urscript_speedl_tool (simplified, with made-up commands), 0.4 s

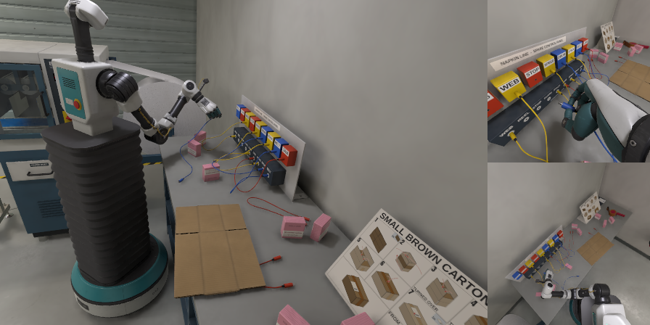R -100 506 1477, 46 82 35, 65 -3 -76, 0, tips 18 37 105, 19 57 107, 7 44 64, -10 41 58, -20 39 54. Base. Camera 764, 4 47 88, 100 -9 0

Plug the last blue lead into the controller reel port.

speedl(in_tool([0.004, -0.136, 0.199, 0.82, -0.11, 0.44]), a=5)
rq_move(255)
set_thumb([0.000, 0.000, 0.000])
set_index([0.000, 0.000, 0.000])
set_middle([0.000, 0.000, 0.000])
set_ring([0.000, 0.000, 0.000])
set_little([0.000, 0.000, 0.000])
set_base([0.000, 0.000, 0.000])
